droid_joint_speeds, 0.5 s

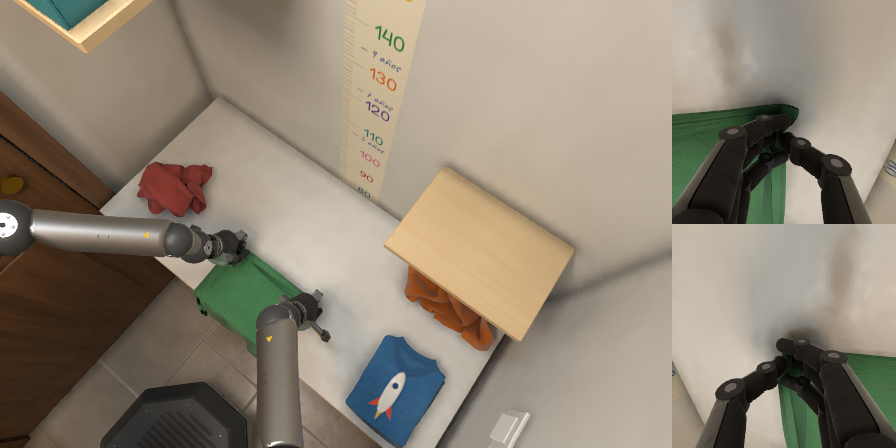R joints 90 17 -122 74 -47 -10 -31, 689 -127 33, 37 0 -93, -93 0 -37, 0, tips 0 -4 142, 23 1 144, 0 13 148, -23 1 144. L joints 91 18 -123 74 -46 -9 -32, 690 134 32, 37 -1 -93, 93 0 37, 0, tips 0 4 142, 23 -2 144, 0 -14 148, -23 0 143. Torso joints 746. Base. Camera 563 -292 1176, 28 21 -94, 62 -79 1

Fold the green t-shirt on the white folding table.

[-0.01, -0.02, 0.00, -0.04, 0.01, 0.02, -0.02, 1.00, 0.000, 0.000, 0.000, 0.000, 0.000, 0.000, 0.000, 0.000, 0.000, 0.000, 0.000, 0.000, -0.01, -0.02, 0.00, -0.04, 0.01, 0.02, -0.01, 1.00, 0.000, 0.000, 0.000, 0.000, 0.000, 0.000, 0.000, 0.000, 0.000, 0.000, 0.000, 0.000, 0.000, 0.059, 0.000, -0.004]
